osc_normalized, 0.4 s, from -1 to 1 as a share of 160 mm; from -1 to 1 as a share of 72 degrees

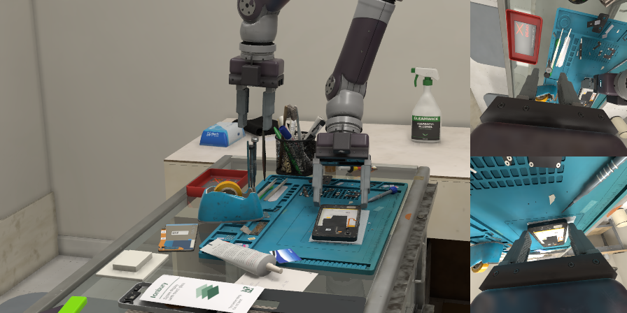R 402 75 29, -8 60 -80, -99 -14 -1, 74. L 582 13 152, 6 1 -100, -100 -1 -6, 39. Base. Camera 121 1414 486, 33 -91 -26, -94 -33 -3

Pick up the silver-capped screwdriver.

[0.000, 0.000, 0.000, 0.000, 0.000, 0.000, -0.45, 0.013, -0.025, -0.140, 0.032, 0.017, 0.000, 0.17, 0.000, 0.000, 0.000]
